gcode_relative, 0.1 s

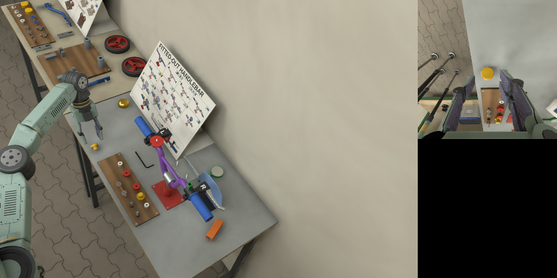R 621 486 60, 0 -32 -95, 100 -1 0, 50. Base. Camera 354 -441 1263, 44 45 -78, 82 -56 14

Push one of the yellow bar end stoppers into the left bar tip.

G91 G1 X0.4 Y-3.2 Z-4.1 A0.9 B0.1 C0.0 S50.4
